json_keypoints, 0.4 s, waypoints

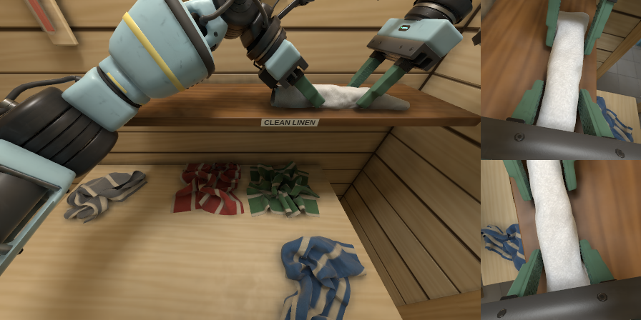R 549 -240 1142, 0 43 -90, 100 0 0, 50. L 551 -149 1142, 0 -77 -64, -100 1 0, 47. Base. Head 0 42. Camera 215 0 1263, 74 0 -67, 0 -100 0
{"right": {"points": [549.2, -292.3, 1250.4, 514.5, -240.6, 1142.0, 584.4, -240.4, 1142.3]}, "left": {"points": [551.7, -56.6, 1218.4, 517.7, -148.7, 1141.7, 584.6, -149.4, 1142.0]}, "base": [0.0, 0.0, 0.000], "head": [-0.002, 0.732]}

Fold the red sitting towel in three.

{"right": {"points": [548.5, -292.5, 1251.8, 505.5, -240.2, 1143.4, 593.4, -240.7, 1144.0]}, "left": {"points": [551.5, -55.4, 1219.8, 509.0, -147.7, 1143.2, 593.3, -148.3, 1143.6]}, "base": [0.5, -0.4, 0.000], "head": [-0.004, 0.732]}
